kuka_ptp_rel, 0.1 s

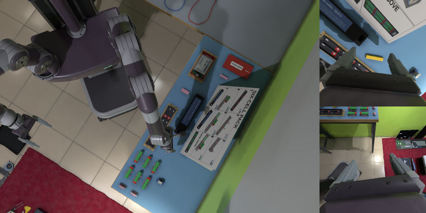R joints 55 16 29 123 79 44 3, 340 -325 191, 56 38 -73, 68 -72 15, 94. L joints -2 51 28 61 -28 36 -85, 577 234 71, 13 27 -95, 94 -34 3, 94. Torso joints 751. Base. Camera 609 141 1537, -15 7 -99, 36 93 1

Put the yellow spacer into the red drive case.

L: PTP_REL {A1 -0.94, A2 1.68, A3 -0.52, A4 -1.41, A5 -0.75, A6 0.95, A7 0.64}
